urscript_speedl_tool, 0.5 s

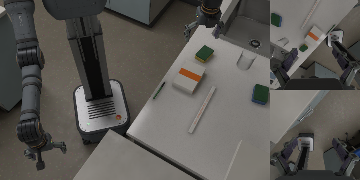R -340 974 339, 0 100 0, -97 0 -23, 106. L 260 729 726, 2 100 2, -99 2 -12, 106. Camera 1079, 0 83 55, 100 0 0

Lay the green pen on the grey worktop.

speedl(in_tool([0.000, 0.000, 0.000, 0.00, 0.00, 0.00]), a=5) # right
rq_move(0) # right
speedl(in_tool([0.028, 0.043, 0.220, 0.09, -0.01, 0.59]), a=5) # left
rq_move(0) # left
